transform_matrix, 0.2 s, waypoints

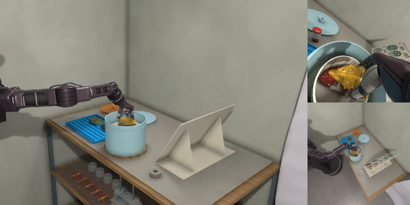R 575 -431 180, -3 2 -100, 94 -34 -4, 48, tips 13 -1 105, 13 83 106, 6 37 57, -8 35 50, -18 34 45. Base. Camera -495 -1524 835, 72 61 -34, 66 -75 4
matrix: 0.342 0.939 -0.032 0.575 0.940 -0.342 0.019 -0.431 0.007 -0.037 -0.999 0.180; gripper: 0.048; thumb: 0.013 -0.001 0.105; index: 0.013 0.083 0.106; middle: 0.006 0.037 0.057; ring: -0.008 0.035 0.050; little: -0.018 0.034 0.045
base: 0.000 0.000 0.000

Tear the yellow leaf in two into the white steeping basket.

matrix: 0.343 0.937 -0.071 0.577 0.939 -0.341 0.027 -0.435 0.001 -0.076 -0.997 0.131; gripper: 0.033; thumb: 0.013 0.005 0.105; index: 0.013 0.079 0.107; middle: 0.006 0.037 0.056
